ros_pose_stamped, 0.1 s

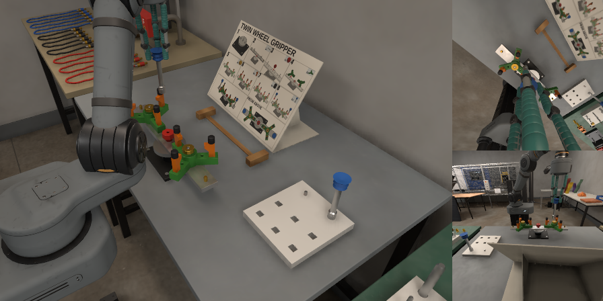R 454 338 1144, 1 0 -100, 100 -1 1, 37. Base. Camera 108 -520 1523, 43 65 -63, 83 -56 0
pose: {position: {x: 0.4536, y: 0.3376, z: 1.1435}, orientation: {x: 0.712, y: 0.702, z: 0.001, w: 0.004}}
gripper: {position: 0.0375}
base: {forward: 0.0000, left: 0.0000, turn_left: 0.000}

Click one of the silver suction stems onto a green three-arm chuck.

pose: {position: {x: 0.4321, y: 0.3941, z: 1.1314}, orientation: {x: 0.711, y: 0.703, z: 0.003, w: 0.003}}
gripper: {position: 0.0246}
base: {forward: 0.0000, left: 0.0001, turn_left: 0.000}
